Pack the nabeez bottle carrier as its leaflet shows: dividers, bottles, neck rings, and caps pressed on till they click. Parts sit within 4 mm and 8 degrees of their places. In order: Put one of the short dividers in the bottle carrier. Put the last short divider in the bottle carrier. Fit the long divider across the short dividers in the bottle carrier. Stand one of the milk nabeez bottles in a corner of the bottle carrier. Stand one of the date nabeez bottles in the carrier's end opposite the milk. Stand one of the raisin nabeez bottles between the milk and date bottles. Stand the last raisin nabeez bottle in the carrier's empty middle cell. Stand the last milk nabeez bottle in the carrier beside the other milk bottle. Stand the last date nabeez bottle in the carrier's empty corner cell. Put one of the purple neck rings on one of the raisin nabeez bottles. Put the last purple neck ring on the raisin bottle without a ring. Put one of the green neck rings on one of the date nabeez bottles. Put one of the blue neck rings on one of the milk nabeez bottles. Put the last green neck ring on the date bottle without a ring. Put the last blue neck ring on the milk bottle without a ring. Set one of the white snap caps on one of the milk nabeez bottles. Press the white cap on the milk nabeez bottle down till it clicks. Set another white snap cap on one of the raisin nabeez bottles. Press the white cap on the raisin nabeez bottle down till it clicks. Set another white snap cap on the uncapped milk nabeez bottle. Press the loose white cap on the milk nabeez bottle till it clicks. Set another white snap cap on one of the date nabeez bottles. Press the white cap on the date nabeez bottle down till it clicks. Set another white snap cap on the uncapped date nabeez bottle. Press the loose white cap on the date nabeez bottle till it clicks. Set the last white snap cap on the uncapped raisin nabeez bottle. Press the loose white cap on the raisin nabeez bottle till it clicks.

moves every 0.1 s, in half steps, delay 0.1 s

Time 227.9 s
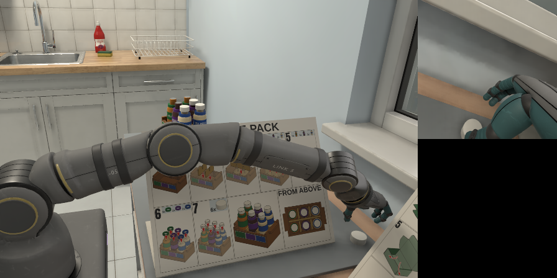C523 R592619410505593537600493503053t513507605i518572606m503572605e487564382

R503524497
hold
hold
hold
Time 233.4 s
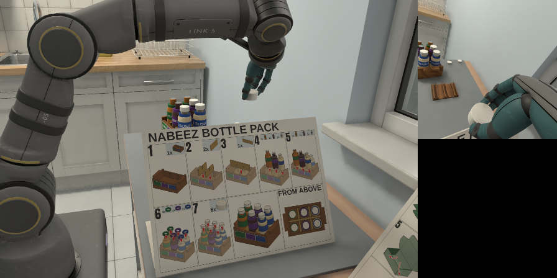C523 R525549428472592526557493582028t512517604i517558605m503558605e450519375

hold
hold
B500502500
B500507500
B500514500
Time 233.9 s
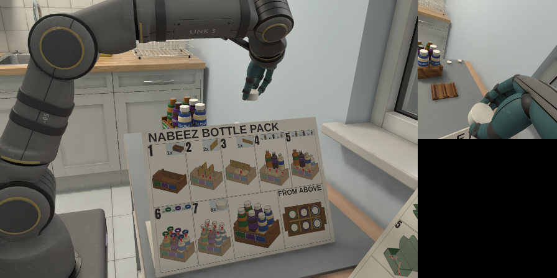C523 R525549428472592526557493582028t512517604i517558605m503558605e450519375

B500522500
B500530500
B499538499
B499545499
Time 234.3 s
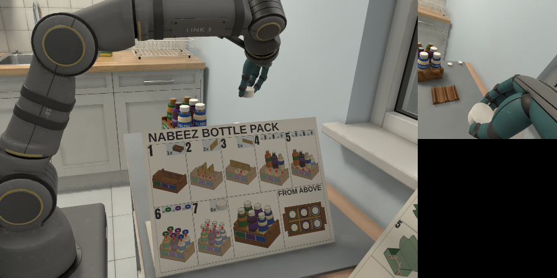C523 R523549435472592526557493582028t512517604i517558605m503558605e448519382

B499551499
B500557500
B500563499
R501500502 B500567499
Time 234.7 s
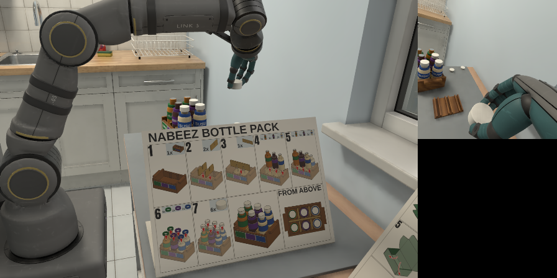C523 R517549454472592527557493582028t512517604i517558605m503558605e442519401

B499571499
B499574500
B499577499
B499578499
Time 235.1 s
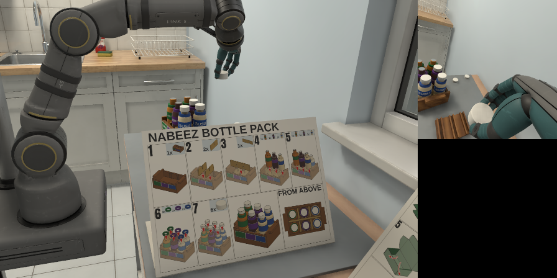C523 R510549480472592527557493582028t512517604i517558605m503558605e435519428

B499578499
B499578499
B499577499
B499576499
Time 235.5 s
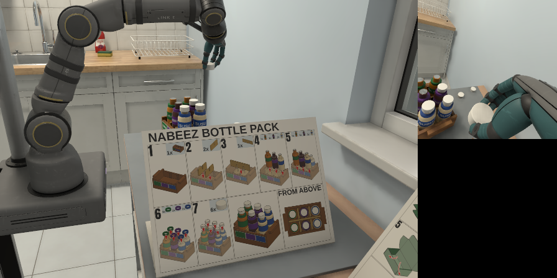C523 R501549510473592527557493582028t512517604i517558605m503558605e426519458

B500573499
B500570499
B499565499
B499560500
